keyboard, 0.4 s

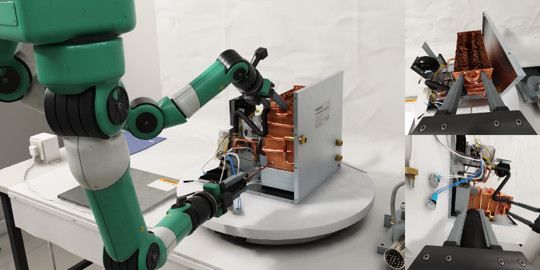R 72 510 1169, 62 0 78, -5 -100 4, 27. L 179 331 1273, 50 58 64, 79 0 -61, 42. Base. Camera 689, -2 30 95, 100 6 0

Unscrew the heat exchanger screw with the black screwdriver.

R> f1 i28 j35 x27 L> x9
